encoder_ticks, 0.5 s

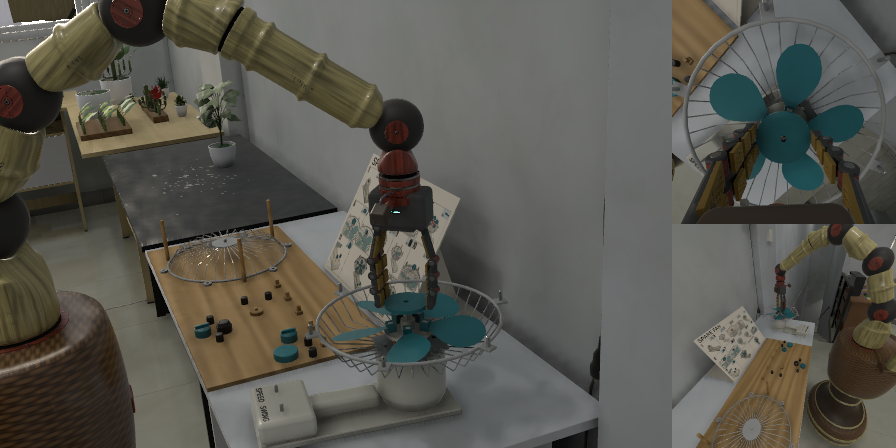R joints 22 27 22 75 0 55 -71, 651 -249 931, 0 0 -100, 75 -66 0, 69. Torso joints 169. Base. Camera 207 -1337 1476, 28 90 -33, 94 -32 -8
2299,2357,2303,2901,2052,2678,1245,69,169,0,0,2048

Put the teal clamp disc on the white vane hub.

2298,2362,2305,2899,2052,2672,1245,60,169,0,0,2048
